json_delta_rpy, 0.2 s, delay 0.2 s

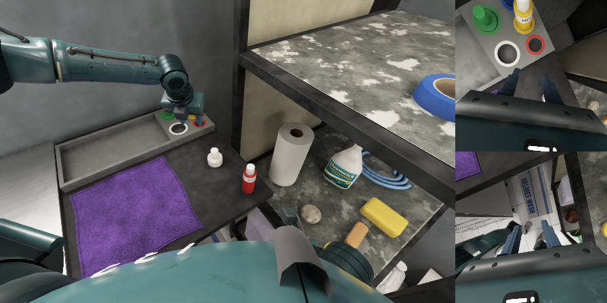R 250 -31 919, 21 38 -90, 70 -70 -13, 42. L 568 263 1002, 34 4 -94, 11 -99 0, 46. Base. Head 15 48. Camera 105 21 1423, 65 17 -74, 26 -97 0

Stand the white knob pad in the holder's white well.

{"left": {"position": {"x": -24.4, "y": -35.1, "z": -0.4}, "rotation": {"roll": -0.1, "pitch": 0.1, "yaw": -6.1}}}
